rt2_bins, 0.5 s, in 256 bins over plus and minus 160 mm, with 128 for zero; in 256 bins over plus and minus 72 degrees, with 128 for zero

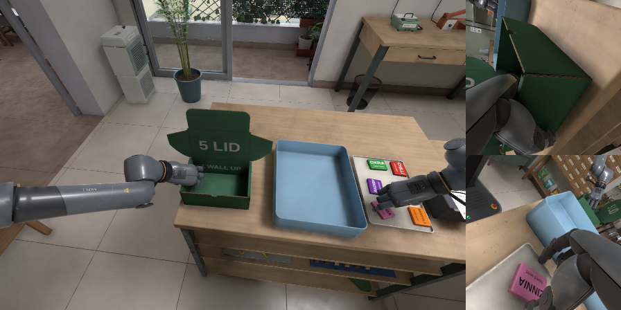R 459 -488 818, 20 5 -98, -9 100 3, 38, tips 17 8 124, 27 83 125, 6 44 75, -13 40 67. L 571 152 811, 59 4 -80, 3 100 8, 16, tips 16 -31 123, 25 -63 124, 6 -63 124, -14 -64 121. Base. Head 0 49. Camera 128 0 1438, 66 0 -75, 0 -100 0

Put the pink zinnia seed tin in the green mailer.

0 128 128 116 128 128 128 157 127 129 128 128 128 128 128 128 128 128 129 129 128 128 128 128 128 128 212 128 128 128 128 128 128 128 128 128 128 128 128 128 128 128 128 128
